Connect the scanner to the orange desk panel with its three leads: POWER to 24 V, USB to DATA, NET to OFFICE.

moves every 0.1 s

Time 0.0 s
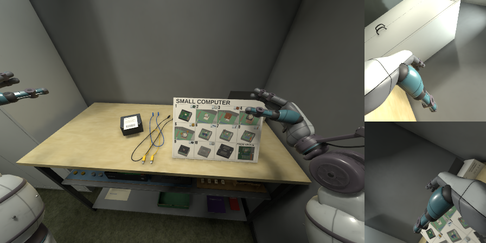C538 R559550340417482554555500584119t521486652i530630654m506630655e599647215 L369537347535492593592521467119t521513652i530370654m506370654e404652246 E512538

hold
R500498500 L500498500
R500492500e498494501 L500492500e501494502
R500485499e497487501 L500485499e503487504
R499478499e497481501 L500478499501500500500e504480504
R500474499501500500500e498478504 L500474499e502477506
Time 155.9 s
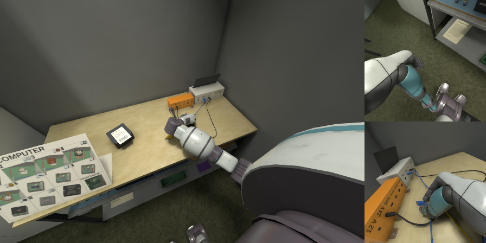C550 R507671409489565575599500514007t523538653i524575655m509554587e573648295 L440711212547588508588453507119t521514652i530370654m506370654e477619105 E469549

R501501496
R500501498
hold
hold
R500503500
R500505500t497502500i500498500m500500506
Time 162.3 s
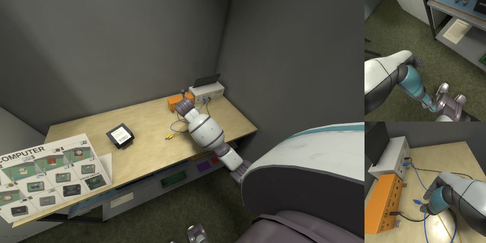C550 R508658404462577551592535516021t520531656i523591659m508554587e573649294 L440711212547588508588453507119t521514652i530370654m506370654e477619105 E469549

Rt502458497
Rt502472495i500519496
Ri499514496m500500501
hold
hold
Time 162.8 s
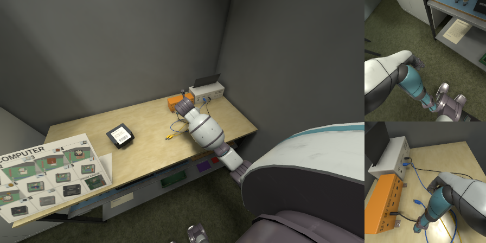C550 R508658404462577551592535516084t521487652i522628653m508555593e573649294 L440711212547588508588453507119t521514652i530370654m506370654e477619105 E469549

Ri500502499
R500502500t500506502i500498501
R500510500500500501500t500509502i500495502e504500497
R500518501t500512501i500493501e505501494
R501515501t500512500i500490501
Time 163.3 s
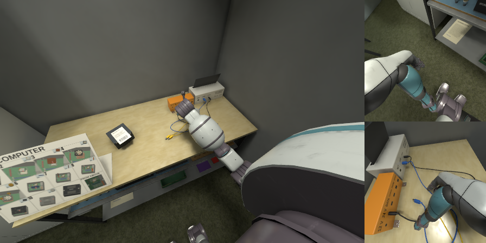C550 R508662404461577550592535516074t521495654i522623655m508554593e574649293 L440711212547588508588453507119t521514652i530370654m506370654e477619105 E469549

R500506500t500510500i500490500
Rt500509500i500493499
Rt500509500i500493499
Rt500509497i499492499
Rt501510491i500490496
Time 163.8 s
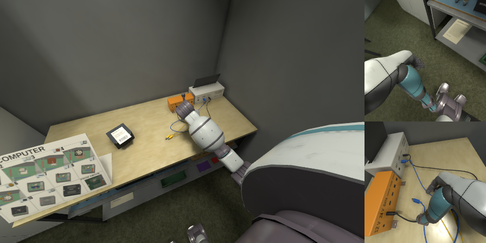C550 R508663404461577551592536516054t521508654i522610655m508554593e574649292 L440711212547588508588453507119t521514652i530370654m506370654e477619105 E469549

Rt502510486i501490491
Rt502510483i502490486
Ri503491484
Rt500507493i502491489
Rt500508498i502491495
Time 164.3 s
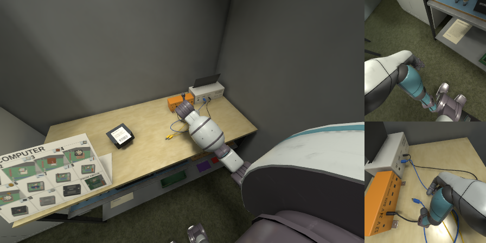C550 R508663404461577551592536516028t524524634i525592636m508554593e574649292 L440711212547588508588453507119t521514652i530370654m506370654e477619105 E469549

Rt500510499i501490499
Ri501493500
Ri500495500
Rt501500500i500496500
Rt500499500
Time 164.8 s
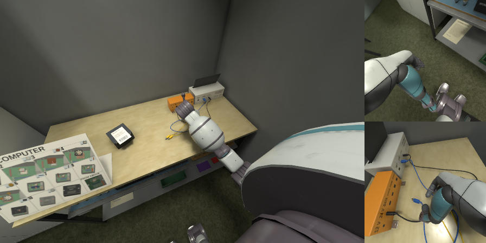C550 R508663404461577551592536516013t524534633i526581635m508554593e574649292 L440711212547588508588453507119t521514652i530370654m506370654e477619105 E469549

Rt500501500i500498500
Rt500504500
R499503502501501496500t500501499i500498499
R498508506502503489500t501503498i501495498m500500497
R496512508502504483500t500501500i500500501m500500501
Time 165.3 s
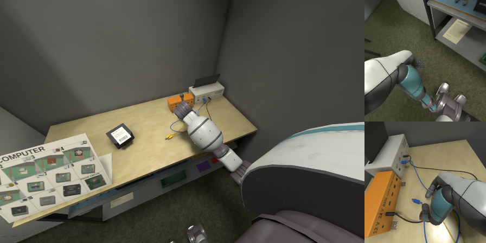C550 R508664404464578551593532516011t524536633i526579635m508554593e572649294 L440711212547588508588453507119t521514652i530370654m506370654e477619105 E469549

R495514509502505481500t500502500i500499500m500500499
R495515510502505482500i499503501m500500502
R496518510502505484500e483495517
R498518510502503489500
R499517508
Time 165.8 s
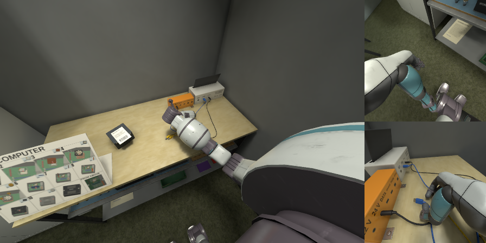C550 R507672409493583556600503508009t524538633i526579635m509554593e565647302 L440711212547588508588453507119t521514652i530370654m506370654e478619105 E469549

R500511506t500499501
R500505502500500500500
hold
Rt499499501
hold
hold
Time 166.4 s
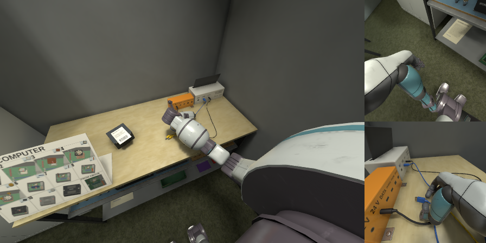C550 R507675411495582557600501508009t525538633i526579635m509554593e563647302 L440711212547588508588453507119t521514652i530370654m506370654e477619105 E469549

R500502500
R500501500t499501501i500498500
Rt499504500i500495500
hold
Ri500495500
Rt499503500i500495500
Ri500495500
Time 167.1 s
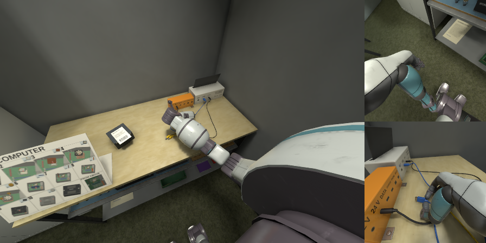C550 R507675411495582557600501508002t525541633i527573635m509554593e563647302 L440711212547588508588453507119t521514652i530370654m506370654e477619105 E469549

Rt500503500i501495500
Rt500503500i501495500
Rt500504500i501495500
Rt499499501i500499500
Rt499503499i500497498m500500499
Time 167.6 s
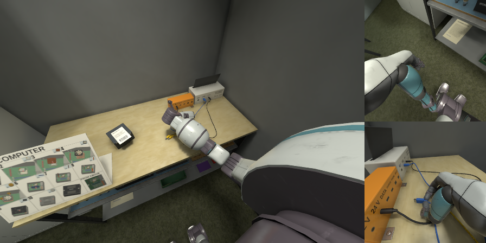C550 R507675411495582557600501508000t525544633i528568636m509554593e563647302 L440711212547588508588453507119t521514652i530370654m506370654e477619105 E469549

Rt500506498i501494497m500499496
Rt500508497i501492496
Rm500500496
R501501499m500500496
R501498499m500500496
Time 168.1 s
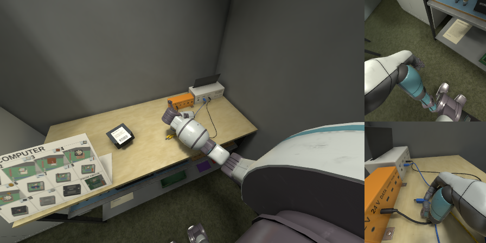C550 R507675411495582557600501508000t525544633i528567635m509554589e563647302 L440711212547588508588453507119t521514652i530370654m506370654e477619105 E469549

R501494498m500500496
R501488498i501494497m500500496
R501484497t501504498i501496498m500500496
R501477495m500500497e503497505
R500475495m500501498e503496506
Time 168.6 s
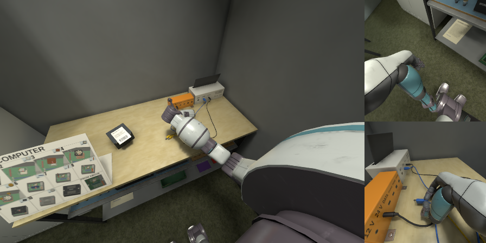C550 R508669410495582556600501508000t524544633i528567636m509554582e564646303 L440711212547588508588453507119t521514652i530370654m506370654e477619105 E469549

R500482497e502497505
hold
hold
R500500500
Rm500500501
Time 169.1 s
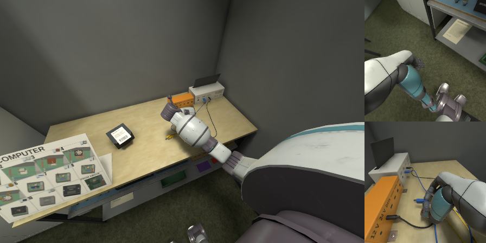C550 R508664409495582556600501508000t524544633i528567636m509555581e565646304 L440711212547588508588453507119t521514652i530370654m506370654e477619105 E469549

R500507501
R500518505
R500525505
R500523503
R500517500m500500499e500501497
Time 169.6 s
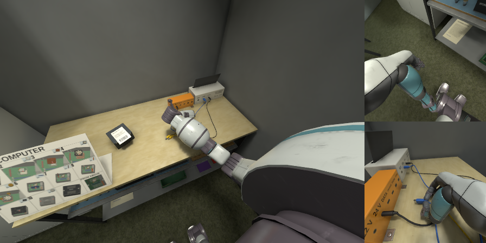C550 R508672410495583556600500508000t524544633i528567636m509555582e564647302 L440711212547588508588453507119t521514652i530370654m506370654e477619105 E469549

R500512499e501500499
R500506500t500503499i500498499m500500501
Rt500499499i499505499m500499506
Rt500494500i499511500m500498509
Rt500493501i499511500m500498506
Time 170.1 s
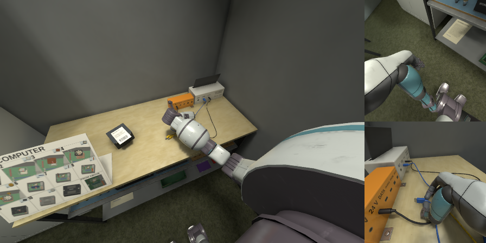C550 R508675410495582556600501508001t525542632i527574635m509553588e564647302 L440711212547588508588453507119t521514652i530370654m506370654e477619105 E469549

R500501500t500493501i499509500m500499505
Rt499494501i499504500m500501504
hold
Rt499496501
R501500499500500497500m500501501
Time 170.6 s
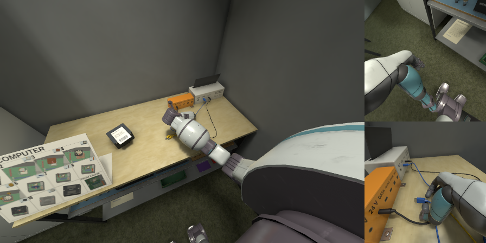C550 R508675410495582556600501508010t525537633i526580635m509554592e564647302 L440711212547588508588453507119t521514652i530370654m506370654e477619105 E469549

R502499498500500494500i500499500
R503499499500500493500t500503499i501497499m500500498
Rt500507498i501494498m500499496
R501500500t500508497i501494497
Rt499499501i499502501m500500502
